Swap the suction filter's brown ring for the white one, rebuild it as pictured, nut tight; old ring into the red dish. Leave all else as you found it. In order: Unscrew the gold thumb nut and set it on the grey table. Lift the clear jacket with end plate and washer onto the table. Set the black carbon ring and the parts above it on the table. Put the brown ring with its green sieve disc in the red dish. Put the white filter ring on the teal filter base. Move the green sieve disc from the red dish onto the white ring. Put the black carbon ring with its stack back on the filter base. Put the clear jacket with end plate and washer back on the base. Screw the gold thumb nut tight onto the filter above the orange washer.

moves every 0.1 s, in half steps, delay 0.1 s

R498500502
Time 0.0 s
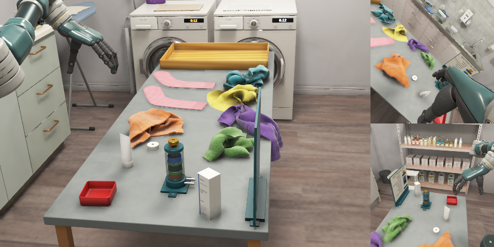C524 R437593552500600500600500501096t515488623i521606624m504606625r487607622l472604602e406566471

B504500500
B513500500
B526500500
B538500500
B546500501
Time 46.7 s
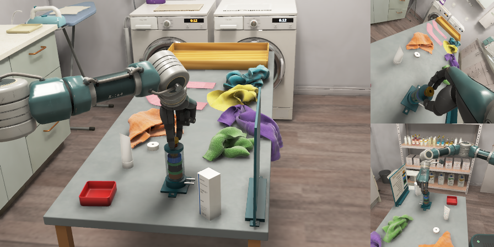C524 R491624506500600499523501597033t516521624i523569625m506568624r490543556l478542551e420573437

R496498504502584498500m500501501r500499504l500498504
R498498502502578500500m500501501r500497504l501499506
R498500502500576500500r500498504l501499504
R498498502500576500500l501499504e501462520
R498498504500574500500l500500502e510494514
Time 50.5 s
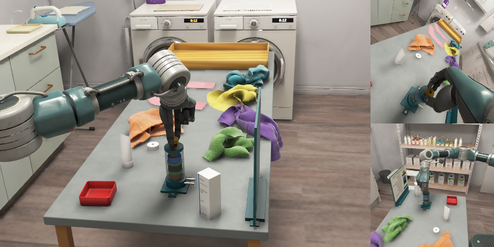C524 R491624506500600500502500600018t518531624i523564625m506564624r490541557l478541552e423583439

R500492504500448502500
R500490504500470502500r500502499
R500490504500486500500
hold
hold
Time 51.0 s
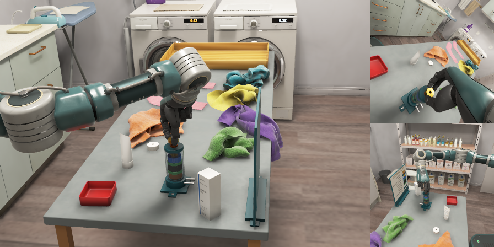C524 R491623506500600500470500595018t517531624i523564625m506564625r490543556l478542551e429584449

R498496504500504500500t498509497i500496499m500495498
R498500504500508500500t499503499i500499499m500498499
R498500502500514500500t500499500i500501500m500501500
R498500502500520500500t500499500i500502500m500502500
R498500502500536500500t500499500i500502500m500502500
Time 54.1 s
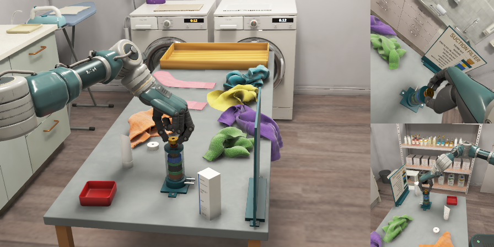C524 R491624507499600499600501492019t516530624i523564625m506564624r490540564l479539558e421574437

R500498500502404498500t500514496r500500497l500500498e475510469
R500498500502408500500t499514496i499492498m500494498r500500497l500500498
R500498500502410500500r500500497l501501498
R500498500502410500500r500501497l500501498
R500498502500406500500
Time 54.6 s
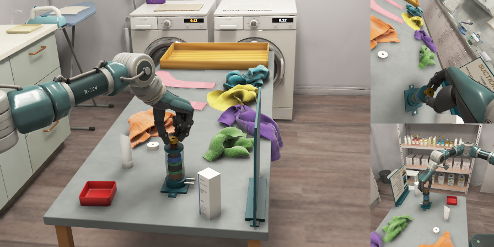C524 R490624506499600499572501569017t517531624i524564625m506563624r490540560l479540554e416578430

R500498502500398500500r500501498l500501498
R498498502502400500500e546544563
R498498502502408502500
R498496502502426502500t498514496r499501499
R498492502500446500500
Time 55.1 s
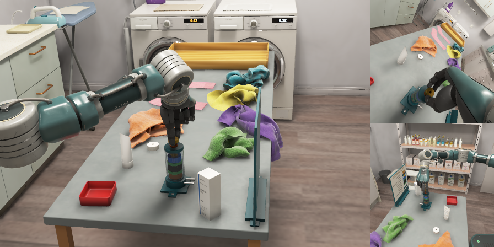C524 R491624506500600500497500600017t517532624i524564625m506564624r490541557l479541551e425587442

R496490502500468500500
R496490502500484500500
hold
hold
R498496504500504500500t499510497i499494498m500495498r500501499
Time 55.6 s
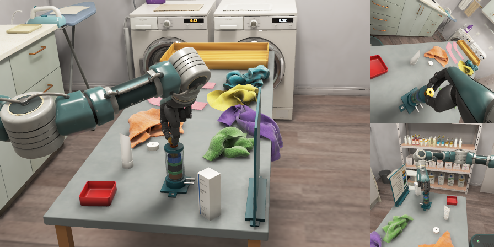C524 R491623506500600500470500595017t516532624i524564625m506564625r490542556l478541551e429587449

R498502504500508500500t500503499i500498499m500498499
R498504502500514500500t500499500i500501500m500501500r500499500
R498502502498520500500i500502500m500502500r500499500
R498502502498536500500t500499500i500503500m500502500
R498502502500552500500t501498500i500503500m500502500e473500455
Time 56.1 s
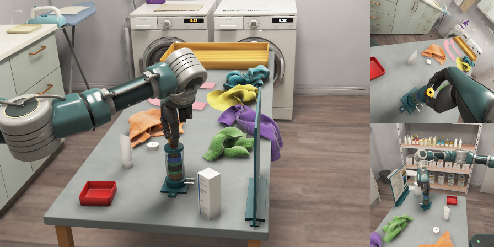C524 R491623506500600500479500598021t515530624i524565625m506566625r490542556l478541551e428587447

R498500500500574500500t501495500i500504500m500504500r500500501l500499501
R498498500500590500500t501494500r500499504l501498503
R496498502500596500500t500496500i499502500l500498505e458482445
R496500504500596500500m501501500r500499506
R498498504500594498500
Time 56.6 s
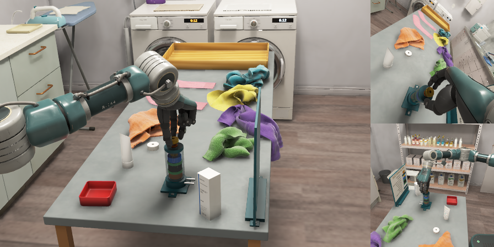C524 R491624506499600499543501590031t516523624i524570625m506570625r490541560l479539554e419585433

R498498504500592498500r500500504l501500502
R498498502500594500500t499500500r500500502e504496504
R500500504500598500500r500500502l501500502
R500498504500602500500l500500502
R500498502500602500500
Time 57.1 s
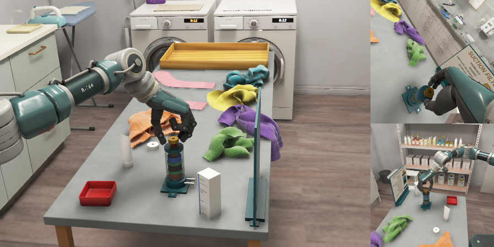C524 R490624506499600500596501529032t515523624i523570625m507570625r490540565l479539558e417581432

R498498502498586498500
R500498502498566500500e531490545
R498498500498540500500
R498498500498518500500
hold
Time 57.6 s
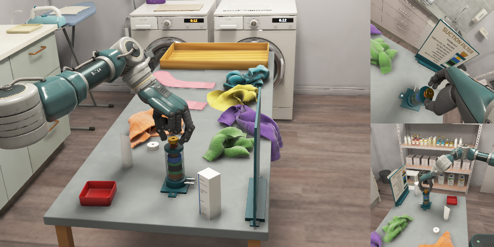C524 R491624507500600500593500464032t515523624i523570625m507570625r490540566l478539559e425579442

hold
R498500504500496500500t500501500
R498500502500490500500t500506500i500494500m500494500
R498498502500474500500t500511500i500489500m500489500
R498498500500456502500t500504500i500499500m500499500
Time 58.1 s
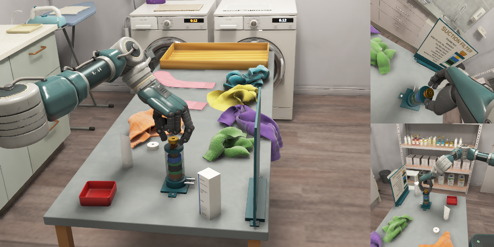C524 R491624506500600500594500465029t515525624i524569625m507569625r490540566l478539559e425579442

R498500500500426502500t501509498i499498499m499498499r500501498l501500498
R498500500502402500500t501515495i499496498m499495497r500500497e458510445
R500498500502396500500t501515495i499494498r500500497l501500497e459500451
R500498500502400500500t500515495i499493498m500493497r500500497
R502498500502404498500m500493498r500500497l501500498
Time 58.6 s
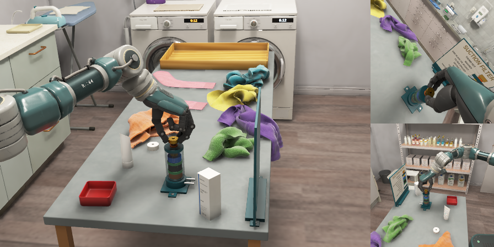C524 R490624506499600500595501530018t517531624i523564625m506564624r490540563l479539557e417580432

R502498500502406498500r500500497l500500498
R500498500502406500500r500500497l500500498
R500498502500402500500l500500498
R500498502502400500500r500501497l500501498
R500498502502404500500
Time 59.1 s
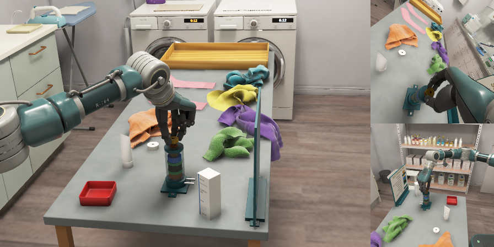C524 R490624506500600499541501591018t517531624i523564625m506564625r490540559l479539554e419586434

R500498502502414500500
R498494502500430500500t498514495r499501499l500501499
R498488504500450500500
R498488504500470502500
Rt498514496m500493497r500501499l500501499
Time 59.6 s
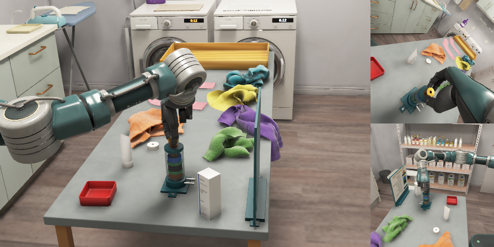C524 R491624506500600500475500597018t517531624i523564625m506564625r490542557l478541552e428588448

hold
hold
R498496504500504498500t499513496r500501500
R498500504500508498500t500506499i500497500m500497499
R498502502500514500500t500500499i500501500m500501500r500499500
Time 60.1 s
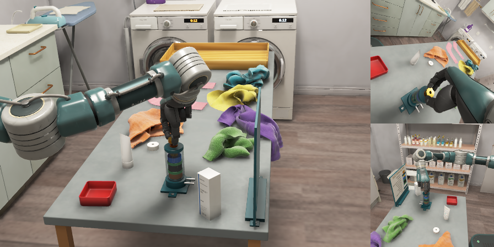C524 R491623506500600500471500596018t516531624i523564625m506564625r490542556l478542551e429588449

R498500502500520500500t500499500i500502500r500499500
R498500502500534500500t500499500i500503500m500502500e481498467
R498500502498552500500t500499500i500503500m500502500
R498500500498574500500t500497500i500504500m500504500
R498500500500590500500i500501500
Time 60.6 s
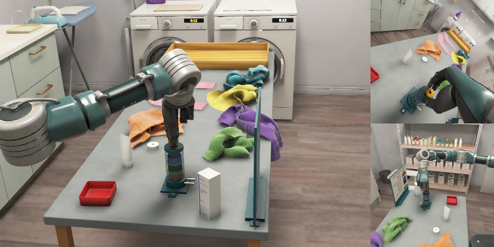C524 R491623506500600500496500600023t516528624i523567625m506566625r490542556l478542551e425588443

R496500500500596500500t500497500i500501500r500500502l500499501
R496498502500596500500t500498500i500501500m500501500r500499504l500499503e467472457
R498500504500594498500t500498500m500501500r500497504l501498506
R498498504500594498500r500499506l501499504
R498500504500594500500
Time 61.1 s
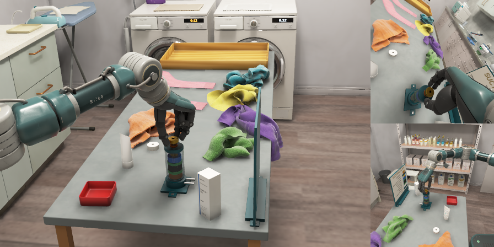C524 R491624506500600499570501571030t515524624i523569625m506570625r490540560l478540554e416583431

R500498504500598500500i500501500r500501503l500500502
R500500504500600500500r500500502
R500496502500602498500r500500502l500500502
R498498502500588500500e537484551
R498498502498566500500r500500501
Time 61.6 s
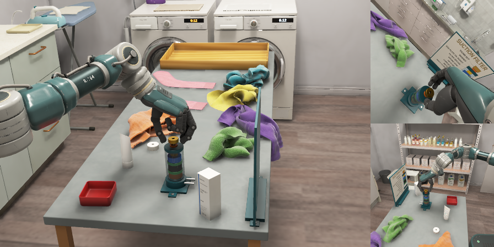C524 R491624506500600501600500494032t515524624i523570625m506570625r490540565l478540558e421579436

R498498500498540500500l501500501
hold
Rl500499501
hold
Rt500501500m500499500
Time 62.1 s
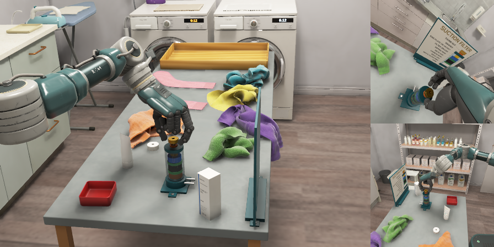C524 R491624506500600500593500462032t515524624i523570625m506570625r490540566l479539559e425577443

R498500504500498500500t500506500i500495500m500494500
R498498502500494500500t500511500i500490500m500489500
R498498502500480500500i500490500m500495500l501500500
R500498500500464500500t500498500i500496500m500498500
R498500500500434500500t500505498i500499499m500497498
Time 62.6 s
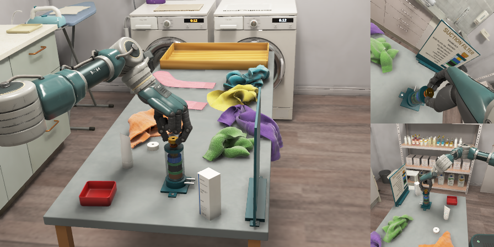C524 R491624506500600500596500471020t515529625i524563626m506564626r490540566l479539560e424577441

R498500502500406500500t501512496i499497498m500494497r500500497l500500498e460512445
R496498502500396500500t501519494i499494498m500493497e459504449
R498498502502400500500t501517495i499492498r500500497l501500497
R498498502502404500500m499493498r500500497
R500498502502408500500i499491497m499492497r500500497l501501497
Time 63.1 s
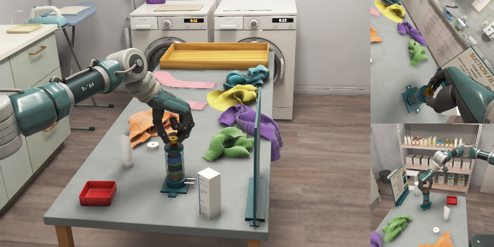C524 R490624506499600500587501549017t515531624i524564625m507563625r490540563l479539557e417579431

R498498502500408500500r500500497
R498498502500406500500r500500497l500500498e527538531
R498498502502400500500r500501497l500500498e537544547
R498500502502400500500
R496498502502408498500
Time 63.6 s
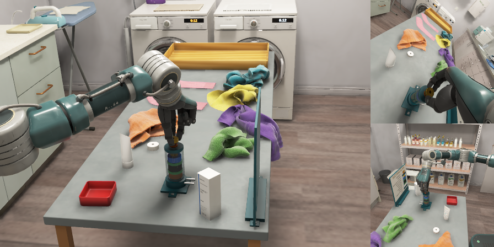C524 R491623506499600500522500598017t515531624i524564625m506562625r491540558l479540553e421588436

R496496502500424498500r499501498l500501499
R496492502500444500500
R496488502500464500500
Rr500502499l500501499
R496494502498496500500
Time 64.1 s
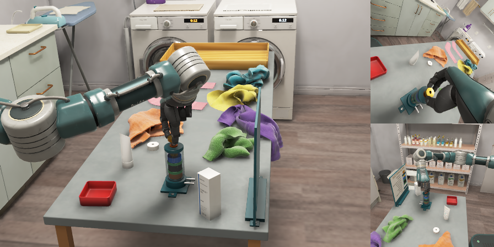C524 R491622506500600501470499595017t515531624i524564625m506562625r490542556l478541552e429589449

hold
R498498502
hold
hold
R496488500
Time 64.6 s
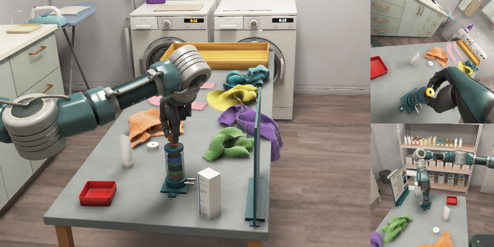C524 R491622506499600500470500595017t515531624i524564625m506562625r490543556l478542551e430588450

R492478498
R482484487500508500500
R471502477500516500500
R461520467500526500500
R453528463500532500500e440518418
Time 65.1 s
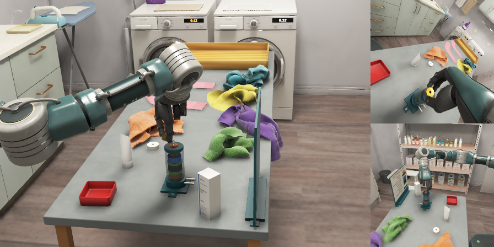C524 R487621503499600500477500597017t515531624i524564625m506562625r490543556l478542551e427588445

R451532461500536500500
R451530461500538500500
R451532461500538500500
R451538461500536500500
R455554463500528500500t503515495i498491497
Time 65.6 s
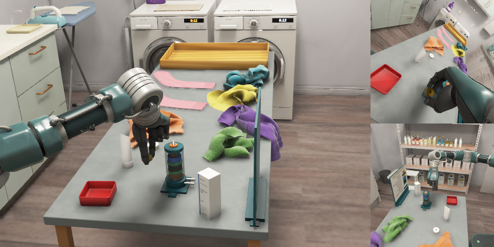C524 R474629492500600500509500600017t515531624i524564625m506562625r490543556l478542551e410592425

R463572469500520500500
R477584481
R488584494m500494498e484522494
R496568500498500500500
R498548502
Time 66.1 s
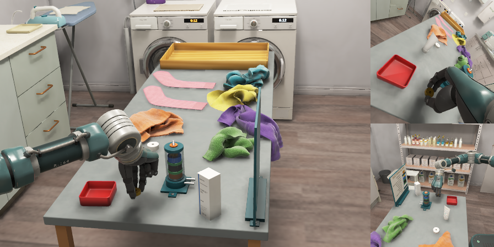C524 R468649486499600500521500598017t516531624i523564625m506562625r490543556l478542551e398598417

R498528502
R498514502
R500504502
hold
hold
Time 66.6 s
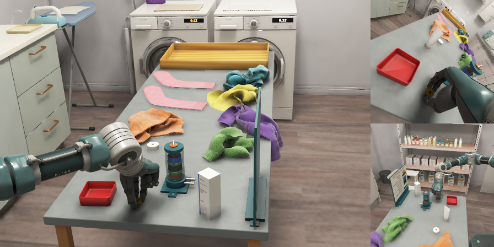C524 R468654487500600500521500598017t516530624i523564625m506561625r490543556l478542551e398600417

Rt500516495m500495498
Rt500512497i499493499m500496499
Rt500504499i500498499m500499499
R498500500t500499500i500501500m500501500
Rt500499500m500501500
R498498502t500499500i500502500m500502500
R498496502t500498500i500502500m500502500
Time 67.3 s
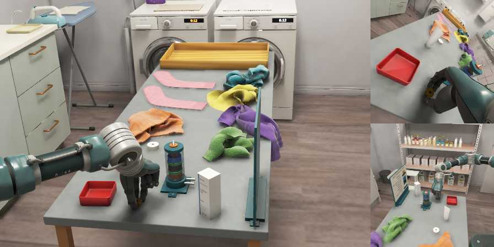C524 R468654486500600500521500598021t516528624i524565625m506563625r490543556l478542551e398600417

Rt500496500i500505500m500506500r500499501l500499501
R498496502t500496500m500506500r500499502l500500503
Rt499497500i500502500r500498506l500499503
Rr500499504l501498506
Rr500497504
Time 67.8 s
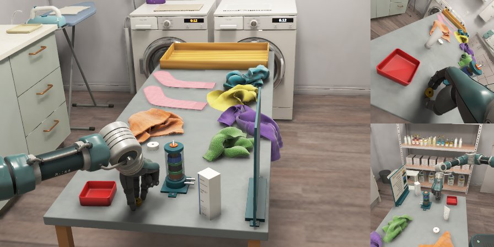C524 R468653486499600500521500598031t516524624i524570625m506569625r490541560l478541554e398600417

R498496502t500497500i500503500m500504500r500498503l500500503
R498484502t500491500i500509500m500509500r500499503l500500502
R500470502t500486500i500514500m500514500
R500446502
R500426502r500501501
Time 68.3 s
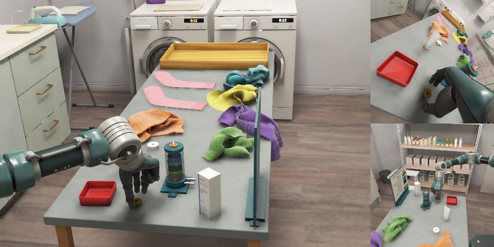C524 R468650486499600500521500598053t515513624i524581625m506581625r490539564l478539559e398599417

R504410506r500501501
R510406512500502500500t500499500r500501501e518468507
R519422521500514500500e520468509
R527444529500526500500r500500501
R531464531500534500500
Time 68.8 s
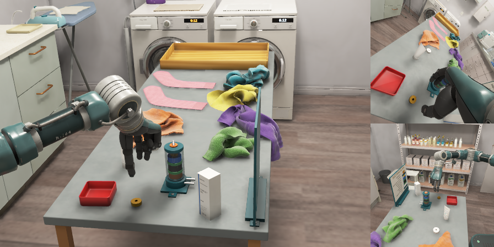C524 R471629489500600500528500596061t515509624i524584625m506584625r490540566l478539559e401592418

R531472531500538498500
R529478531500540498500
R529480531500540498500
R529482529500540500500
R531482531500538500500
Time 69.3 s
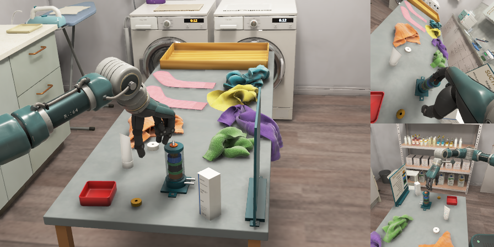C524 R480623497500600500558500581061t515509624i524584625m506584625r490540566l478539559e406588422

R531482531500538500500
R531482531500538498500
R533486533500536498500
R531496533500530500500e531486531
R521522523498518500500
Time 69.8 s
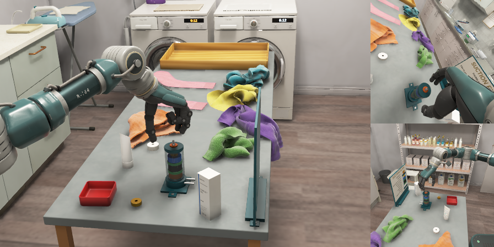C524 R488619504500600500581500558061t515509624i524584625m506584625r490540566l478539559e414585428

R510546510
R500558502
R498554502
R498538502
R498522502
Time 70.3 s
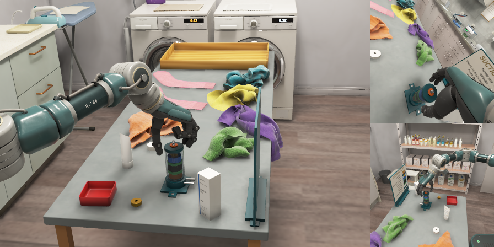C524 R491630506500600500584501554061t515509624i524584625m506585625r490540566l478539559e416588431

R498510502
hold
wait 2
Rt500506500i500494500m500495500
Rt500512500i500488500m500489500
Rt500512500i500487500m500488500
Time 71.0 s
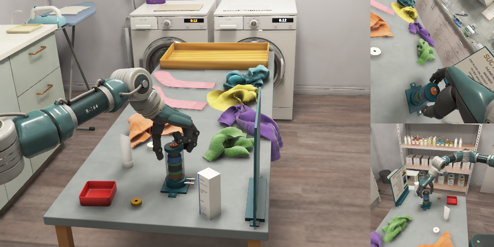C524 R491632506500600500584500554058t515510624i524583625m506583625r490540566l478539559e416590431

Rt500511500i500490500m500489500
Rt500502500i499500500m500501500
Rt501508498i499499499m500500499r500500497l501500498
Rt501514497i499496499m500497498
Rt501512498i500494499r500500497l501501497
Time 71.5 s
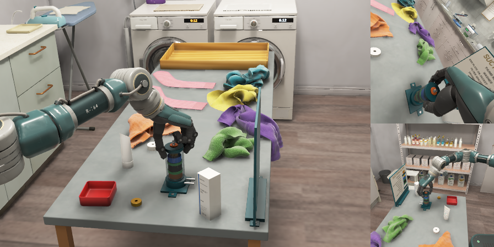C524 R491632506500600500584500554041t515519624i523575625m506575625r490540565l479539558e416590431

Rt501512498i499491499m500492499r500500497
Rr500500497l500500498
Rt501513498i499491499r500500497l500500498
Rr500500497l500500498
hold
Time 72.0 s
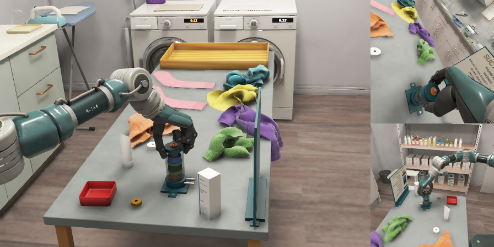C524 R491632506500600500584500554039t515519624i524573625m506574625r490540560l479540554e416590431

R498492502m500494498r500501497l500501498
R498484502
R498468502
R498452502r499501499l500501499
R498436502
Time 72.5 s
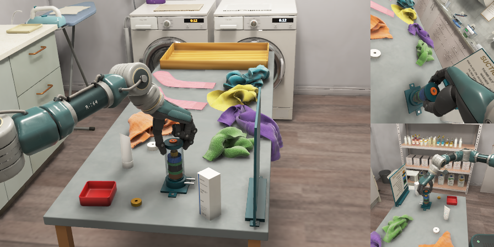C524 R491628506500600500584500554039t515519624i524573625m506573625r490541557l478541552e416589431

R498422502e506466502
R498416502r500502499l500500499
R500416502
R498428504
R494440504
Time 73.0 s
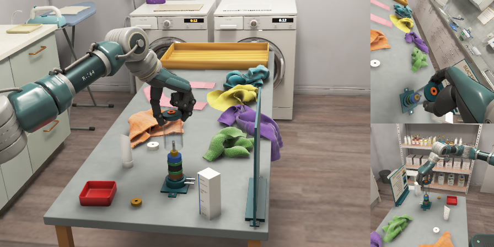C524 R491609506500600500584500554039t515519624i524573625m506573625r490543556l478542551e417581432

R484460506
R472482507
R458504511e484496484
R446518514
R433528518
